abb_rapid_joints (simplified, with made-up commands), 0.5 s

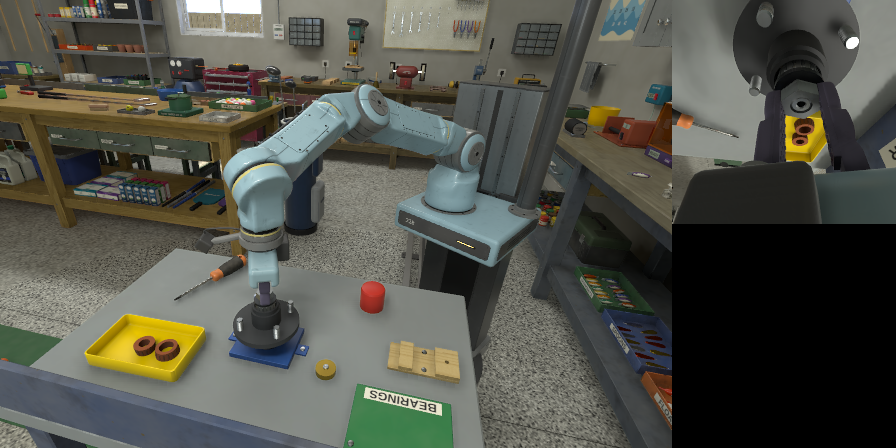R joints 10 68 40 46 -65 89 -156, 760 38 123, 1 -1 -100, 52 85 0, 24. Torso joints 577. Camera 1024 470 505, -63 -63 -46, -72 70 3
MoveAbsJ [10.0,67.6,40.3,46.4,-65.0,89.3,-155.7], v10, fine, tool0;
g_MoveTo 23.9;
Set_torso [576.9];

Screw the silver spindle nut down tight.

MoveAbsJ [5.3,63.9,25.3,48.5,-48.6,84.0,-122.8], v150, fine, tool0;
g_MoveTo 0.0;
